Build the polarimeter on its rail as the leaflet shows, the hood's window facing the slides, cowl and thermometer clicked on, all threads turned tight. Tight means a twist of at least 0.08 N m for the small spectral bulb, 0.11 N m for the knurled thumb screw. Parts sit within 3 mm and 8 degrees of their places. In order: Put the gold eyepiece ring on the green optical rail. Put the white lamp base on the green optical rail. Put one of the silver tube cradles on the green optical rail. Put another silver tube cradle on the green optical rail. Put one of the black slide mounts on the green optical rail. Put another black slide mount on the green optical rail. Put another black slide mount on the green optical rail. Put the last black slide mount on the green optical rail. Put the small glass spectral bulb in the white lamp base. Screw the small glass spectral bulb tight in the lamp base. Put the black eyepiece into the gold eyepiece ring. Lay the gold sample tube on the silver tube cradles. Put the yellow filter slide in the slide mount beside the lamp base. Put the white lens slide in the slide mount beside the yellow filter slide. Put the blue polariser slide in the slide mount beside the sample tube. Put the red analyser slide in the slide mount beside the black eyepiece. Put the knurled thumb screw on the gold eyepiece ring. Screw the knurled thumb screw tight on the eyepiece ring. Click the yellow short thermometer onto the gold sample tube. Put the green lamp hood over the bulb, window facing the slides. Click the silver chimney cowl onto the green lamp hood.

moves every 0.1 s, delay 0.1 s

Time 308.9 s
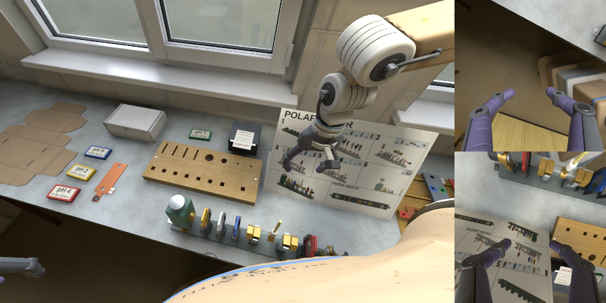C552 R550611319501600499400501506065t500460646i500540647e598521317 L398612259500600499598500521053t500535646i500466647e364523223 E478552

hold
hold
hold
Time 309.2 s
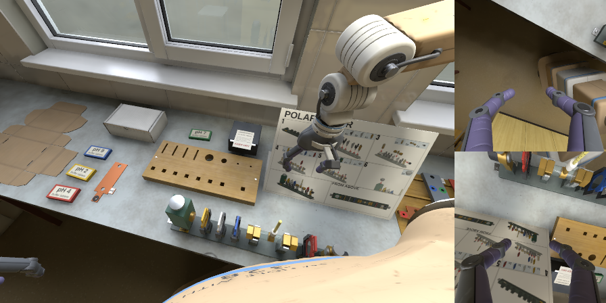C552 R550611319501600499400501506065t500460646i500540647e598521317 L398612259500600499598500521053t500535646i500466647e364523223 E478552

done
